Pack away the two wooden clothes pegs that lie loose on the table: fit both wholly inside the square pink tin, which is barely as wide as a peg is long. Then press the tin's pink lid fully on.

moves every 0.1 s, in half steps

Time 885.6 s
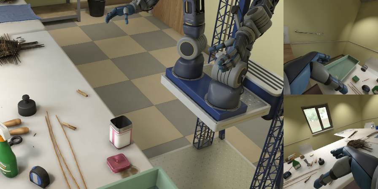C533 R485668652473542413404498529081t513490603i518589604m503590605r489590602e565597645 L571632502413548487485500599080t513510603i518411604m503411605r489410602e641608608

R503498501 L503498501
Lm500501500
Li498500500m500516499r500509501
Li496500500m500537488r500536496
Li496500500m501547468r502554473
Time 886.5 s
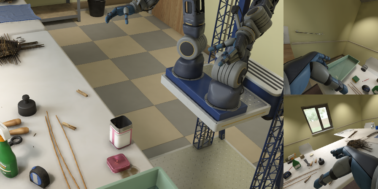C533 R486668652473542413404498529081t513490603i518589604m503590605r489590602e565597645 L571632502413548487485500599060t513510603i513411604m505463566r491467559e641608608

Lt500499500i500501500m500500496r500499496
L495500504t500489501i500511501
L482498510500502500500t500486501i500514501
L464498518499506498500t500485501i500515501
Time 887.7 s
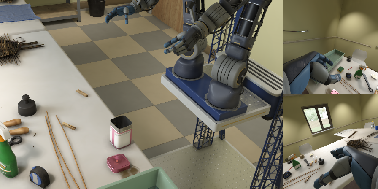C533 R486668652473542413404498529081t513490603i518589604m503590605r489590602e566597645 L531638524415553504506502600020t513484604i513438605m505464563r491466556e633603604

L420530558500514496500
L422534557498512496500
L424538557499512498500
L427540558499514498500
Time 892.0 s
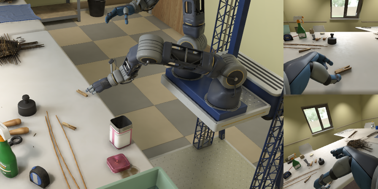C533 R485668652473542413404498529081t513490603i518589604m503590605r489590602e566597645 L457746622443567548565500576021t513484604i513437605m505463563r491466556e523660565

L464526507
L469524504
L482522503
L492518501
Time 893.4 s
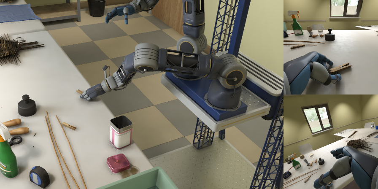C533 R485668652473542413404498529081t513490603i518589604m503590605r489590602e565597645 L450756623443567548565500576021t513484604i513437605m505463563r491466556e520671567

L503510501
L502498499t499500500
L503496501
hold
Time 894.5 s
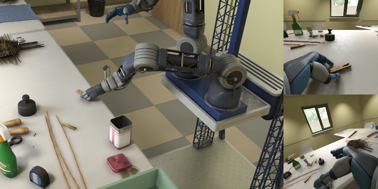C533 R485668652473542413404498529081t513490603i518589604m503590605r489590602e565597645 L450756623443567548565500576015t513480604i513441605m505463563r491466556e520670567

Lt500496500i500504500
Lt500496500i500504500
Lt499496500i500504500
Lt499496500i500504500
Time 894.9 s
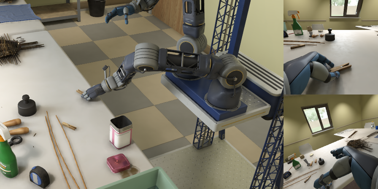C533 R485668652473542413404498529081t513490603i518589604m503590605r489590602e565597645 L450756623443567548565500576010t513476605i513444605m505463563r491466556e520670567

Lt499496500i500504500
Lt499495500i500505500
Lt499495500i500505500
Lt500495500i501505500
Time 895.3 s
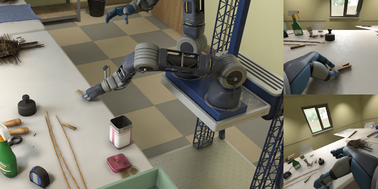C533 R485668652473542413404498529081t513490603i518589604m503590605r489590602e565597645 L450756623443567548565500576003t513472605i513449606m505463563r491466556e520670567

Lt500497499i501503499
Lt500493497i501507497m500500498r500500498
Li501506497m500500497
L502492499t499496499i500503499r500500497
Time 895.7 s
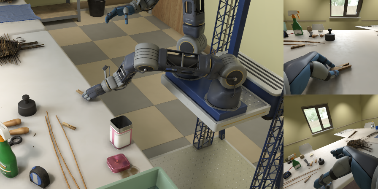C533 R485668652473542413404498529081t513490603i518589604m503590605r489590602e565597645 L450756623443567548565500576002t513471604i513451605m505463561r491466554e520670567

L505482496499498498500t500496499m500500497
L510466487496498495500m500500497r500500498
L517454473493498490500r500499498
L527444456489494485500
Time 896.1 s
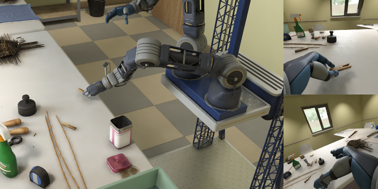C533 R485668652473542413404498529081t513490603i518589604m503590605r489590602e565597645 L452750620445570545564500577002t513471605i513450605m505463558r491466552e522663565

L536438441485492480500
L542436430483492475500e540410472
L544438425482492473500t501495499i501505499e546414471
L545442422481490471500t501494498i501506498m500500499r500500499e550420479
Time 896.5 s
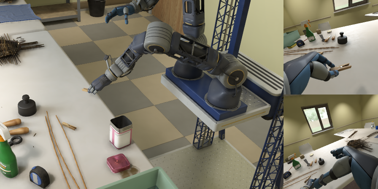C533 R485668652473542413404498529081t513490603i518589604m503590605r489590602e565596645 L460737604456584533558499581002t513471605i513450605m506463557r491465551e531643560

L546446419481490471500i501507498m500500498r500500498e551428482
L548448419481490471500t500493498e549436483
L548450419480490469500t500492497i501508497m500500498r500499498e547444482
L548454419478490470500m500500498r500499498e545454483
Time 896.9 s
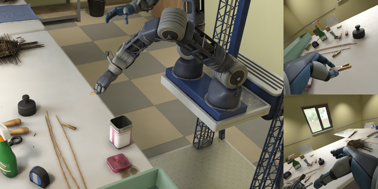C533 R485668652473542413404498529081t513490603i518589604m503590605r489590602e565596645 L471726585475595516551499586001t513471604i513450605m506463555r491465549e542628556

L547456417478490470500
L548458414480490469500t501494499i501505499m500499499
L548460414480490469500t501495499i501504499
L548462414478490470500t501496499m500500501r500501502
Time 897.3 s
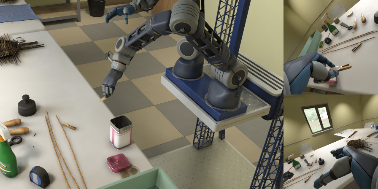C533 R485668652473542413404498529081t513490603i518589604m503590605r489590602e566597645 L481718568494600502545501589002t513471604i513450605m506463554r491464548e551620552

L546464415478490470500m500501502
L547470417478490470500r500501502
L547474417478490470500i500504499m500500502
L542482425482492473500t500495499r500500501e507500482
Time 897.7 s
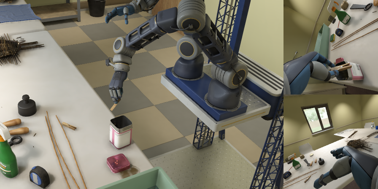C533 R485668652473542413404498529081t513490603i518589604m503590605r489590602e566597645 L493710546520597484538507592002t513472604i514450605m506463556r491465550e556617550

L536490437486492478500
L526496454488494483500
L518500471492496491500
L510500487496498495500
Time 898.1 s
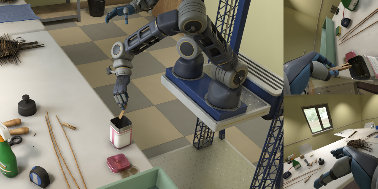C533 R485668652473542413404498529081t513490603i518589604m503590605r489590602e565596645 L499709535533592478535510593002t513471604i513450606m506463557r491465550e556618548

hold
hold
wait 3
L501500502
hold
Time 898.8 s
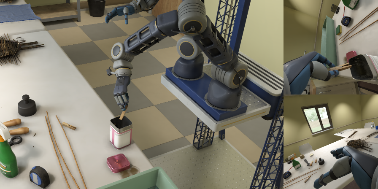C533 R485668652473542413404498529081t513490603i518589604m503590605r489590602e565596645 L500709535534591477535510593002t513471604i513450606m506463557r491465550e556618548

hold
hold
L502510504
L501526506
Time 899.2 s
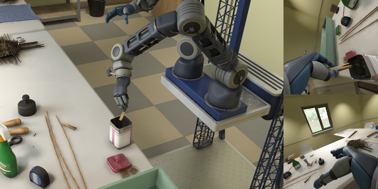C533 R485668652473542413404498529081t513490603i518589604m503590605r489590602e565596645 L500711535534591477535510593002t513471604i513450606m506463557r491465550e555619548

L501544506
L501558506
L502564504
L502562499
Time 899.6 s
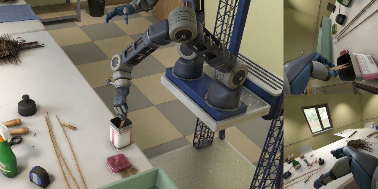C533 R485668652473542413404498529081t513490603i518589604m503590605r489590602e565596645 L499724536535591477535510593002t513471604i513450606m506463557r491465550e548625546

L502558499
L503550501
L502538499
L502528499
